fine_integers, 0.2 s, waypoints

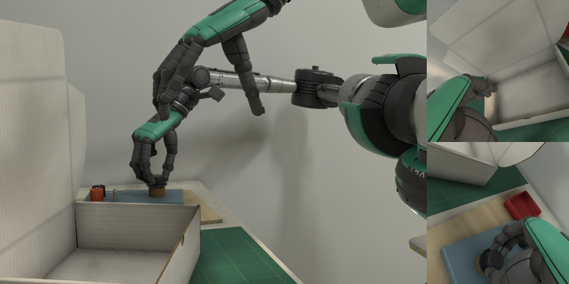R 514 -333 75, 0 -2 -100, 86 52 -1, 21, tips 16 29 124, 23 65 125, 5 65 124, -10 43 56, -22 42 51. L 463 49 245, -1 0 -100, -100 0 1, 96, tips 15 12 123, 21 -106 124, 4 -106 125, -13 -107 122, -28 -104 102. Base. Camera 560 661 296, -16 -98 -15, -99 16 -1
51366,-33343,7516,15411,27258,-255,2076,1595,2940,12367,2342,6544,12484,500,6487,12438,-1002,4255,5611,-2191,4181,5101,46300,4941,24477,22180,-22153,-18,9600,1510,1200,12308,2107,-10571,12422,400,-10625,12528,-1252,-10686,12156,-2814,-10441,10219,0,0,0

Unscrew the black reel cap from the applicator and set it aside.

51374,-33444,7276,2241,31344,-253,590,1929,6231,10913,2160,4874,11866,562,4853,11727,-952,4129,5703,-2155,4182,5088,46372,4899,24504,22219,-22203,-12,9600,1510,1200,12308,2107,-10571,12422,400,-10625,12528,-1252,-10686,12156,-2814,-10441,10219,-44,55,1
